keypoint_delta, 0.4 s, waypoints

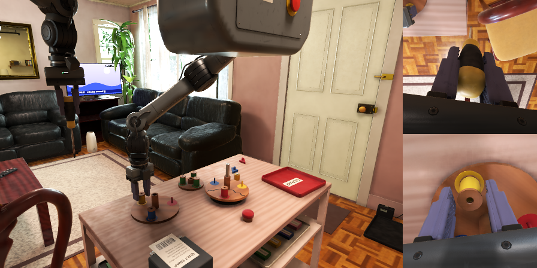R -230 486 867, 0 100 0, 69 0 72, 39. L -384 128 715, -1 100 0, -85 -1 -53, 27. Base. Camera 1330, 0 27 96, 100 -1 0

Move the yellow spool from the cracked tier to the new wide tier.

R500496500497501496503501502 L500500500508499505492499495 B500500500
